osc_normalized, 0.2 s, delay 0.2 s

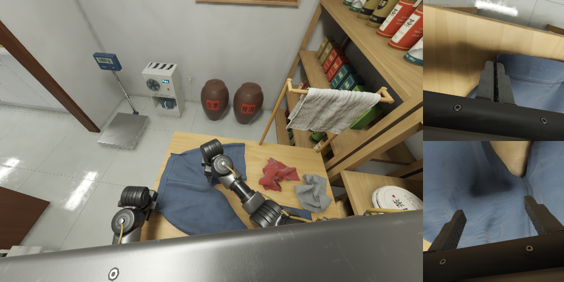R 450 -40 876, 1 0 -100, -96 27 -1, 86. L 308 243 832, 0 -1 -100, 96 -28 0, 3. Base. Head -6 54. Camera 122 -7 1601, 58 -6 -81, -10 -100 0

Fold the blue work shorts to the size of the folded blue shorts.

[-0.092, -0.019, 0.002, 0.000, -0.003, 0.102, -0.37, 0.000, 0.000, 0.000, 0.000, 0.000, 0.000, 1.00, 0.000, 0.000, 0.000, 0.000, 0.000]
